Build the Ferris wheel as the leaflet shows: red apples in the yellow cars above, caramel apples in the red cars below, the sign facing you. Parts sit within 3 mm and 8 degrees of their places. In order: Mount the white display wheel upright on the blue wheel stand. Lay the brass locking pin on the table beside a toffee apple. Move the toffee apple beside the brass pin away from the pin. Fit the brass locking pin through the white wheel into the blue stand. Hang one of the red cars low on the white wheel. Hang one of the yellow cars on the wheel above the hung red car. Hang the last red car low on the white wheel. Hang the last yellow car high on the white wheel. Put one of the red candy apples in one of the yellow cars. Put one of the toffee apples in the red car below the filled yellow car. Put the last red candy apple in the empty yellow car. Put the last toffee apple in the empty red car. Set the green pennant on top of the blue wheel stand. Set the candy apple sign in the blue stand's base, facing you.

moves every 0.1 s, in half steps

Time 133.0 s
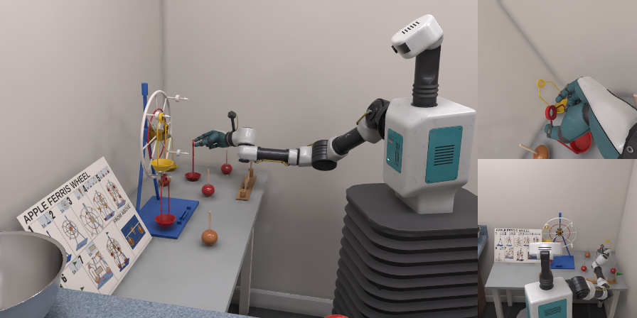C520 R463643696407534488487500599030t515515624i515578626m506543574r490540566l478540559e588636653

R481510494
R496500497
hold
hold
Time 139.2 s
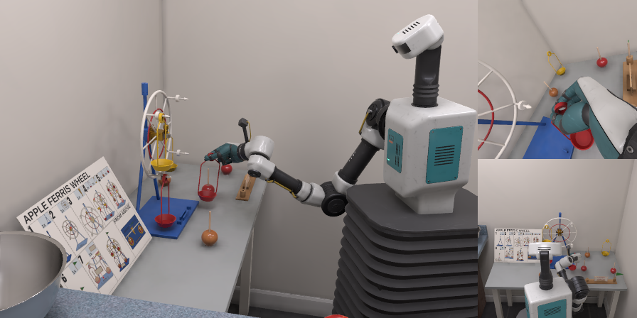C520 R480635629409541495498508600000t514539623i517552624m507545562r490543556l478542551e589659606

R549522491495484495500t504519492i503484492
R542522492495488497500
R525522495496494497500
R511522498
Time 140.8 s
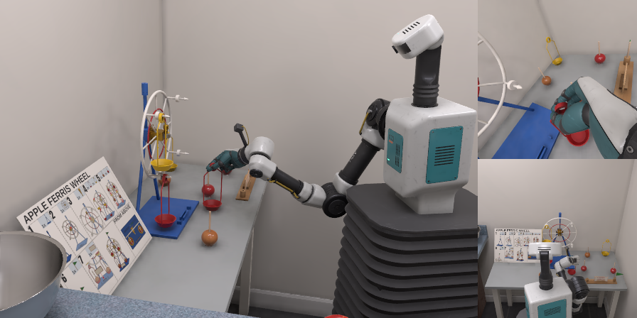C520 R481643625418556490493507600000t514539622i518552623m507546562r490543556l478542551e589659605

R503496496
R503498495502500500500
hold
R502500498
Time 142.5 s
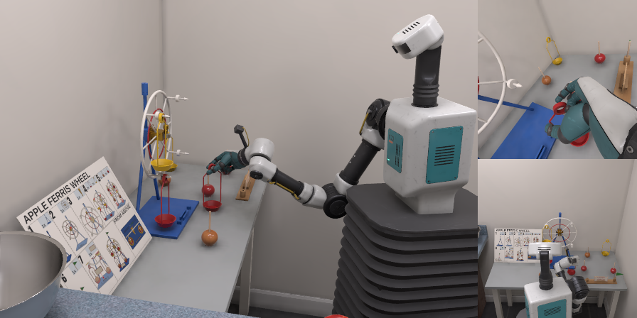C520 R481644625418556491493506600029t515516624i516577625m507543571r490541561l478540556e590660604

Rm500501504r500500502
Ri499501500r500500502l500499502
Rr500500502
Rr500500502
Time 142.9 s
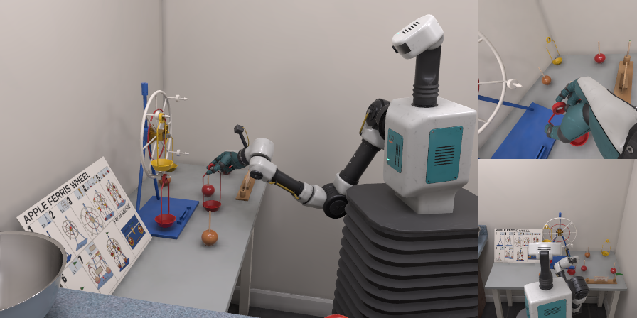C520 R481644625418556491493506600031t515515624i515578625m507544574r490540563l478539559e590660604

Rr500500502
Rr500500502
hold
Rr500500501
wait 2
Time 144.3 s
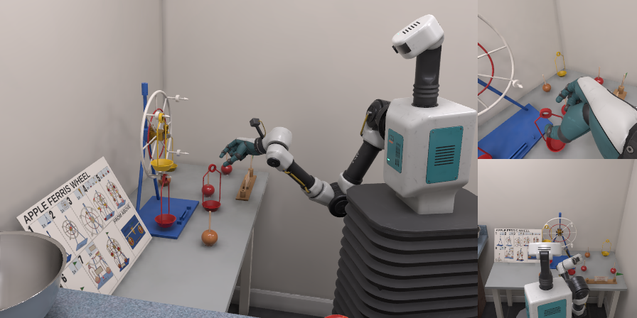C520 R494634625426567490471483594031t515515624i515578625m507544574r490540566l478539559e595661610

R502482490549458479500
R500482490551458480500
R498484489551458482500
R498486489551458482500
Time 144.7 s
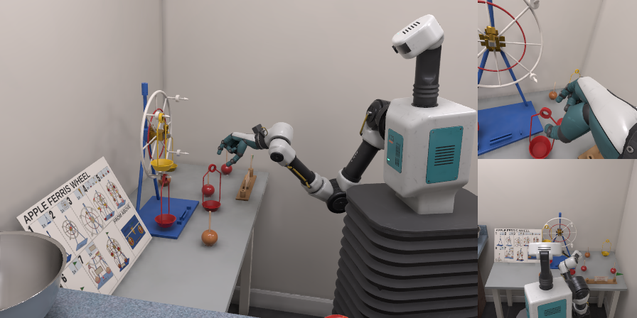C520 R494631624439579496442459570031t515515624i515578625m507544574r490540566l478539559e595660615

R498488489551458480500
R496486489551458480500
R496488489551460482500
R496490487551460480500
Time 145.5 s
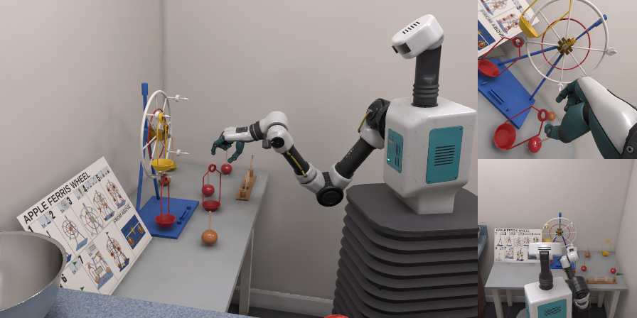C520 R492629621458586529409460489031t515515624i515578625m507544574r490540566l478539559e587656619

R492498488551460480500
R492500488549460479500
R490502490549460479500
R489506492547462479500
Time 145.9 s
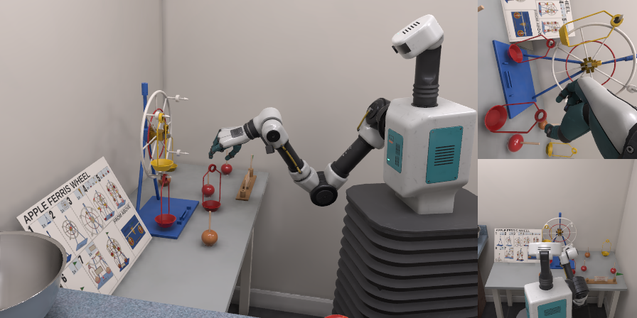C520 R489630620460578548413484453031t515515624i515578625m507544574r490540566l478539559e581654615

R491508496538468483500
R492510498527476487500
R498504500515488495500
R502500498504496499500
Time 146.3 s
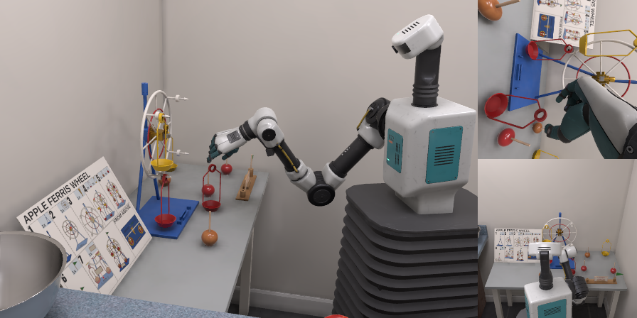C520 R488632620459573555420500440031t515515624i515578625m507544574r490540566l478539559e578652612

R502496498
R502496498500500500500
R502496498
hold
R500500500
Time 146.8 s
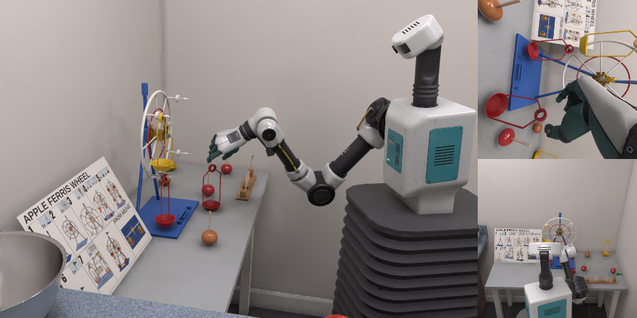C520 R488632620459573555420500439031t515515624i515578625m507544574r490540566l478539559e578652613

R495520513
R489542524
R486548528
R485538522
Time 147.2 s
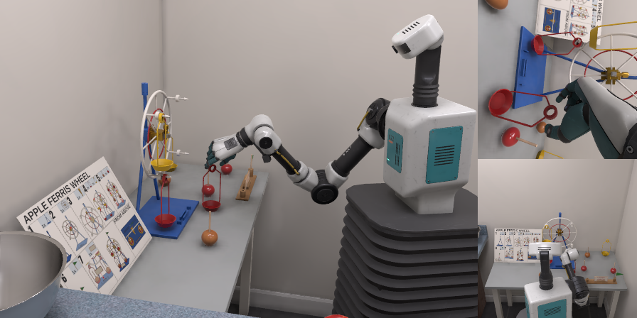C520 R485640625459573554420500439031t515515624i515578625m507544574r490540566l478539559e582653619

R492520511
hold
R503496496
hold
Rt500505500i500496501
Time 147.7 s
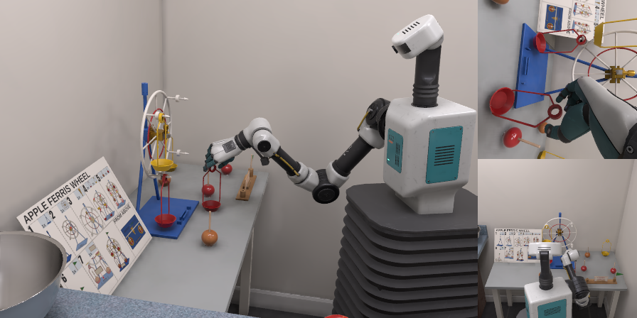C520 R484642626459573555420500439031t515515624i515578625m507544574r490540566l478539559e584654620

R500496498498498500500
Rt500505500i500496500
Rt500504500i500494500
Rt500504500i500494500
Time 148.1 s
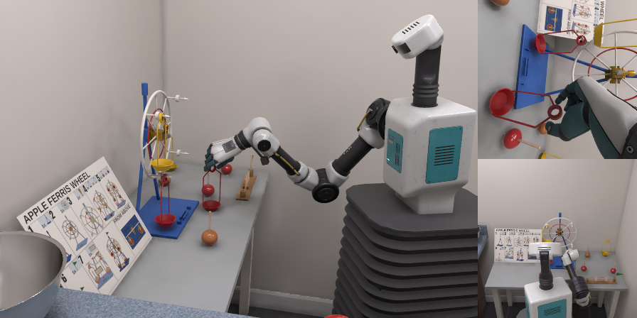C520 R484642626458574553421500439023t515521624i515573625m507544574r490540566l478539559e583653621

Rt500504500i500495500
Rt500504500i500494500
Rt500504500i500494500
Rt500505500i500497500
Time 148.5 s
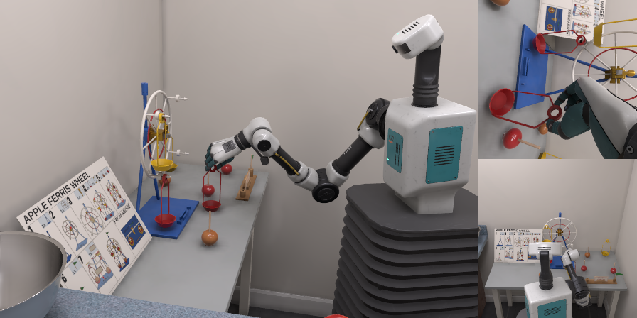C520 R484642626458574553421500439017t515524625i515567626m507544574r490540566l478539559e583653621

Rt501511498i502489497m500500499r500500499
Rt502522493i504479492m500500497r500500497l501501498
Rt503530488i505470487
Rt502530488m500500497r500500497l501501497
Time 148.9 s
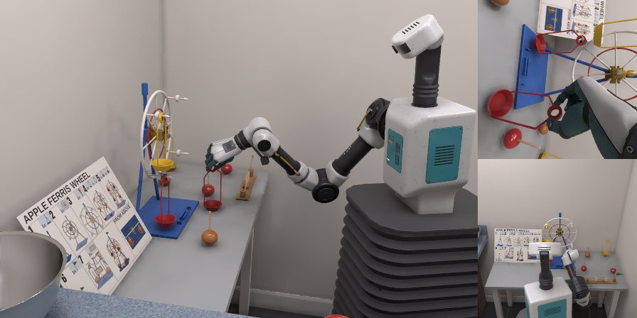C520 R484642626458574553421500439013t516526624i517565625m507544571r490540564l479540558e583653621

Rt503532488i504470487m500500497r500500497
Ri504469486m500500497l500500498
Rt504532488m500500497r500500497l500500498
R502492498t504533487i505468486m500500497l500500498
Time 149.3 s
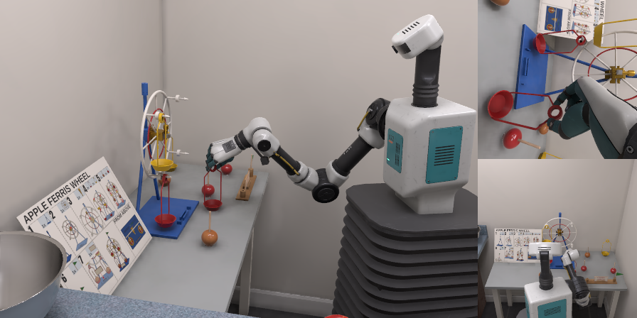C520 R484642626458573553421500439013t515527624i517565625m507544568r490540561l479540555e583653621

R502474498500498500500m500500497r500501497l500501498
R498452498500494500500m500500497r500501497l500501498
R479444502500478502500t505533487m500500497l500501498
R460452506498462502500
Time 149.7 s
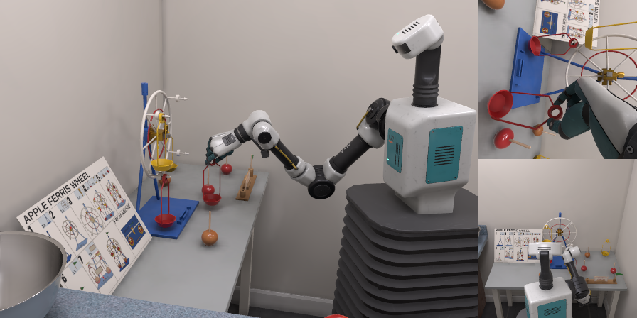C520 R482635626454573550425499433013t515527624i516565625m507544564r490541557l478541552e579649625

R453468511498448502500m500501499r499501499l500501499
R455480511496440501500
R467488512495438503500
R478492510495442503500r500501499
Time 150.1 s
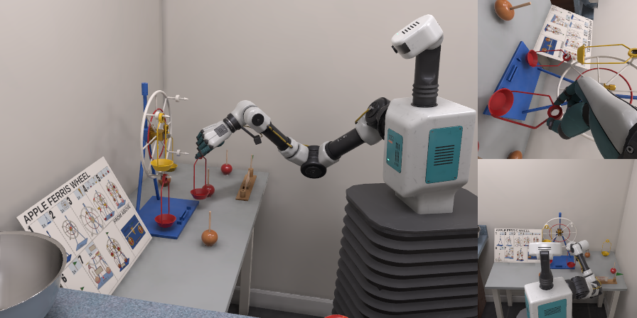C520 R472631628438574528457498410013t516527624i516565625m507545563r490542556l478542551e576637643

R480496508495452503500
R478498506498466502500
R487498502498482502500
hold
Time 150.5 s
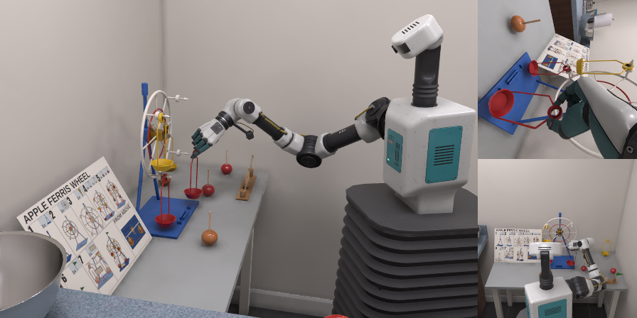C520 R468631628433573510481496402013t516527624i516565625m507545563r490543556l478542551e573630647

hold
hold
hold
hold
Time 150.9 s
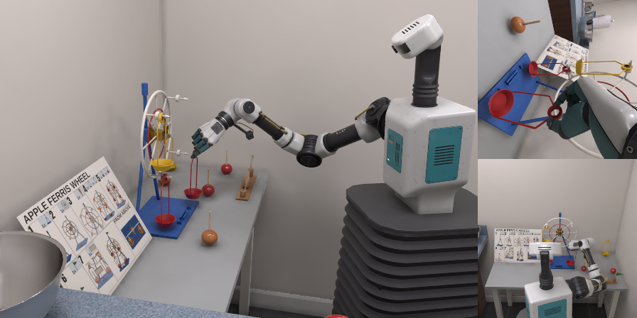C520 R468631629433573509481495402013t516527624i516565625m507545563r490543556l478542551e574630647

R489498502504498499500
R476498507508496500500
R468496506
R469496504
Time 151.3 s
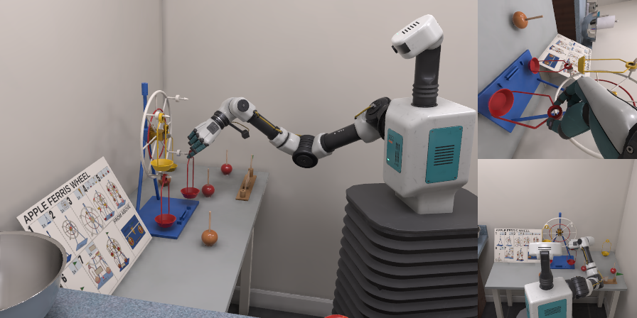C520 R463632630433573510483498401013t516527624i516565625m507545563r490543556l478542551e568629643

R471496504
R475496503
R484500501
R494506499
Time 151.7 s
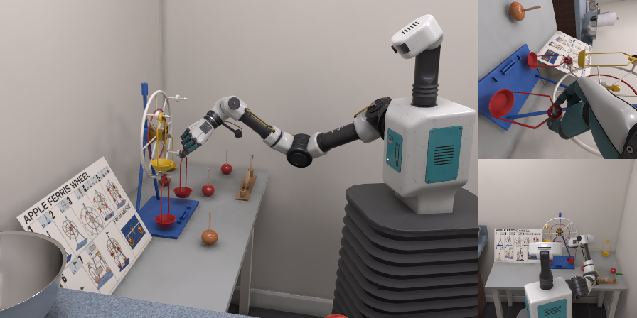C520 R458632631433573510483499401013t516527624i516565625m507545563r490543556l478542551e563627638

R500504498
R502500498
hold
hold
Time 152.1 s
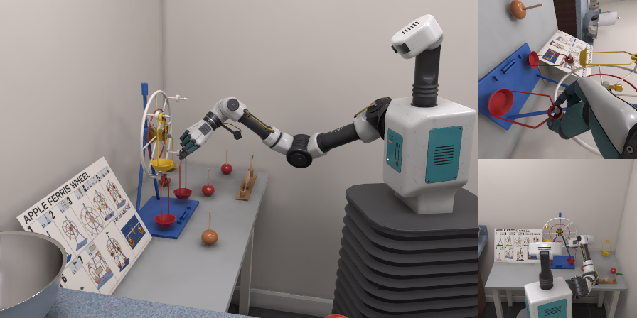C520 R457633631433573511483499401013t516527624i516565625m507545563r490543556l478542551e563627638

Rt502525491i503475490
Rt501509498i501491498
Rt500499500i501501500
Rt500497500i501503500
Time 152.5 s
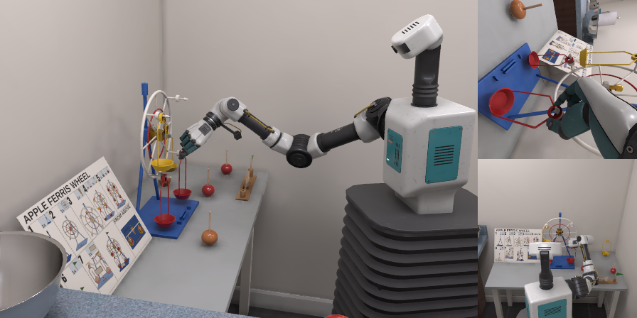C520 R457633631433573511483499401015t516525624i515566626m507545563r490543556l478542551e563627638

Rt500495500i501505500
Rt499489500i500512500m500499505r500500503l501498503
Rm500498507r500499504l500499503
Rt499494500i499507500m500498508r500498507l501498505
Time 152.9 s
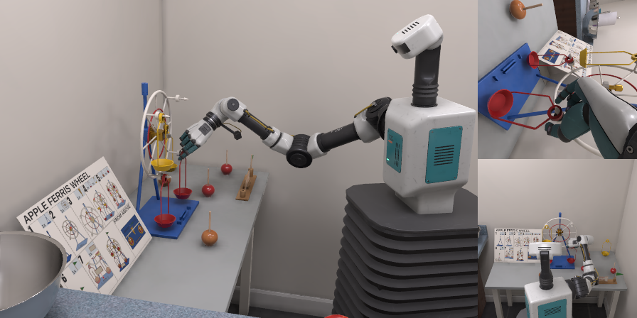C520 R457633631433573511483499401029t515516624i516577626m507544567r490542558l478541553e563627638

Rt500499500i500501500m499500506r500499504l500499503
Rt500501500r500500504
Rm500501502r500500502l500500502
Rr500500502
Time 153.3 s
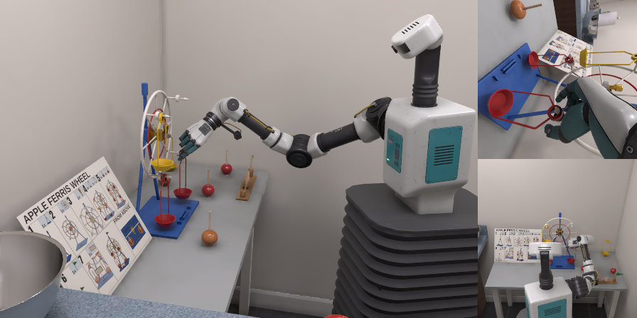C520 R457633631433573511483499401031t515515624i515578626m506544573r490541564l478540557e563627638

Rm500500501r500500502
Rr500500502l501500502
hold
R505492497r500499501
R519478496
R534462494
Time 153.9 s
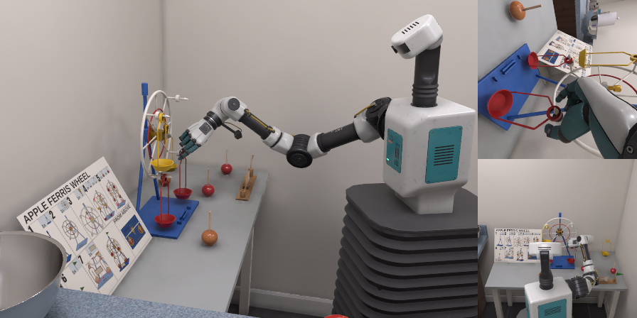C520 R458632630433573511483499401031t515515624i515578626m506543574r490540566l479539560e564627639

R542450496492508500500
R542450496480518500500
R533456500467530500500
R521462506458540498500
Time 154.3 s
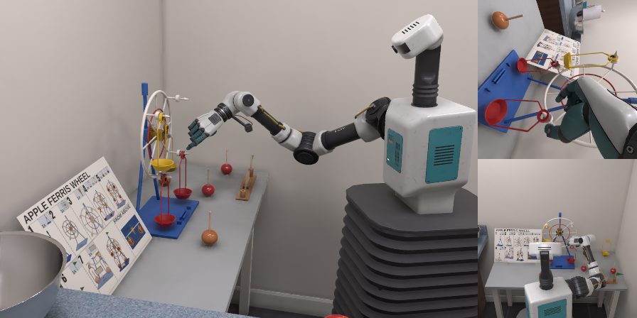C520 R466623630434574509471486405031t515515624i515578626m506543574r490540566l479539560e572627648

R512466513454546497500
R507468516453548499500
R506470520455548501500
R505472524457548502500
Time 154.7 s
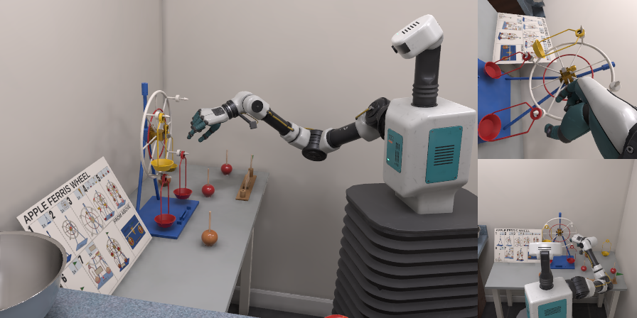C520 R468617634437578506442458430031t515515624i515578626m506543574r490540566l479539560e580627656

R505474527459548502500
R504474529460548504500
R504476533460550504500
R503478537462550507500
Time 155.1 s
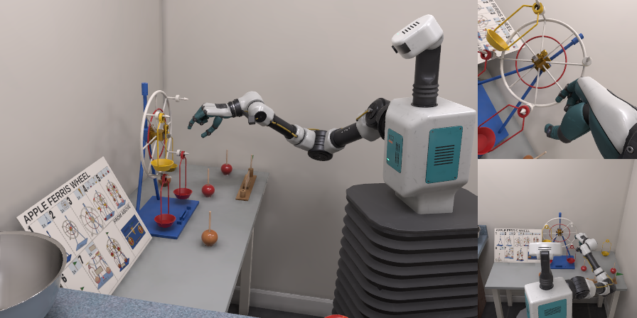C520 R468612640437578505425441468031t515515624i515578626m506543574r490540566l479539560e585628658

R504482544462550509500
R506482550461552511500
R507484555461552513500
R509488559462552517500
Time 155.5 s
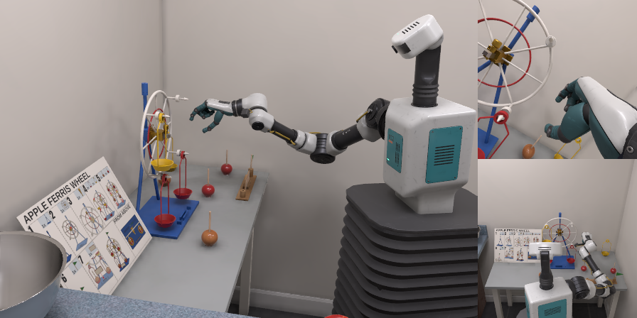C520 R469609651434574507427433514031t515515624i515578626m506543574r490540566l479539560e587630657

R511494565462552519500
R512500572462552519500
R515504578461550521500
R516510583460548525500
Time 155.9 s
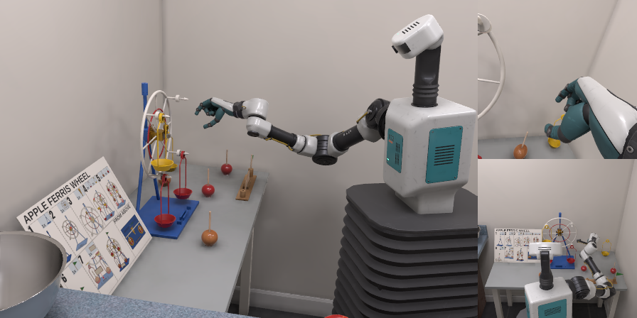C520 R471609666427567512449434555031t515515624i515578626m506543574r490540566l479539560e589632657

R519518587462546529500
R523526590461544531500
R524534593459542531500
R525538589459536531500
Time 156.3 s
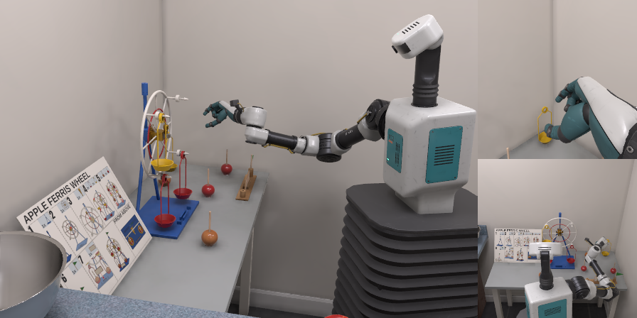C520 R475614685419555519484448584031t515515624i515578626m506543574r490540566l479539560e593630661

R522534572466528526500
R518526553476520520500
R509512528487510512500
R504502509
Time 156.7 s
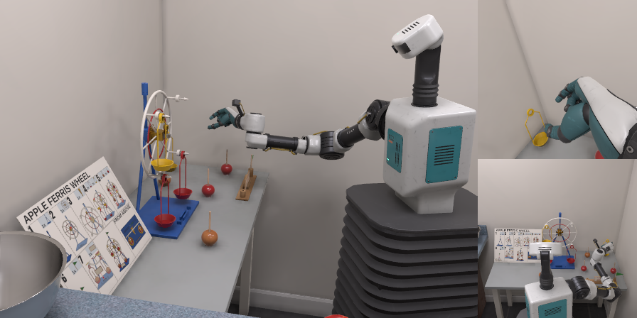C520 R478620698414547522503463593031t515515624i515578626m506543574r490540566l479539560e596629663

hold
hold
hold
hold
B503499500
